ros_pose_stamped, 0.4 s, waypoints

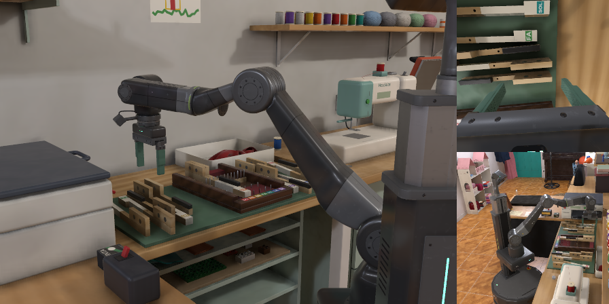R 420 573 104, 0 0 -100, 77 63 0, 103. Base. Camera -905 351 469, 97 0 -24, 0 -100 0
pose: {position: {x: 0.4204, y: 0.5729, z: 0.1044}, orientation: {x: 0.428, y: 0.904, z: 0.000, w: 0.002}}
gripper: {position: 0.1031}
base: {forward: 0.0000, left: 0.0000, turn_left: 0.000}

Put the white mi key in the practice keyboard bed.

pose: {position: {x: 0.4061, y: 0.5892, z: 0.0815}, orientation: {x: 0.432, y: 0.902, z: 0.003, w: 0.000}}
base: {forward: -0.0001, left: -0.0002, turn_left: 0.000}
